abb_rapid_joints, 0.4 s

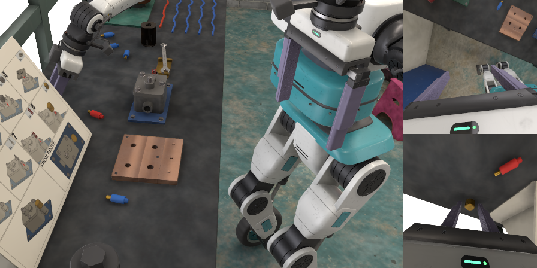R joints 83 35 -88 65 -114 64 45, 702 -293 28, 46 -8 -88, 17 99 0, 50. L joints -25 125 54 103 127 -103 41, 370 310 305, 0 0 -100, 0 -100 0, 128. Torso joints 341. Base. Camera 802 740 727, -37 -68 -63, -90 44 6
T_ROB_R: MoveAbsJ [82.7,35.1,-88.1,64.8,-113.9,64.4,44.7], vmax, fine, tool0;
T_ROB_R: g_MoveTo 49.7;
T_ROB_L: MoveAbsJ [-24.6,124.8,53.7,103.2,127.0,-103.1,40.7], vmax, fine, tool0;
T_ROB_L: g_MoveTo 128.0;
Set_torso [341.0];
Set_base [0.0,0.0,0.0];

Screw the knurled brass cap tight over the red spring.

T_ROB_R: MoveAbsJ [82.7,35.1,-88.1,64.8,-114.0,64.5,45.0], vmax, fine, tool0;
T_ROB_R: g_MoveTo 12.8;
Set_base [-0.1,0.0,0.0];
